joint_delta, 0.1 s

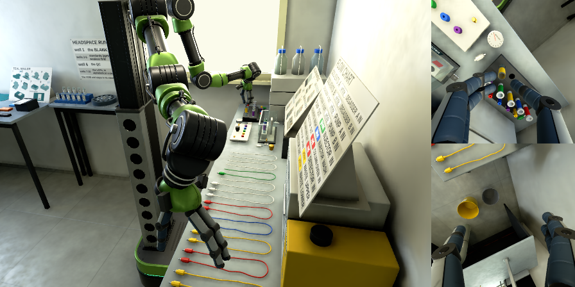R joints 65 58 39 -25 -107 -45, 341 -879 322, 17 -27 -95, 91 -33 26, 126, tips 0 -75 146, 12 74 147, -12 74 147. L joints 33 8 89 -40 -98 -91, 403 511 131, 0 0 -100, -60 80 0, 24, tips 0 21 145, 12 -20 146, -12 -20 146. Torso joints 825. Base. Camera 458 -1247 757, -13 87 -47, 99 13 -3

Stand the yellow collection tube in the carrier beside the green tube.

R500499502500499500500 L501500492502505505499t500500500i500500500m500500500 B500500500
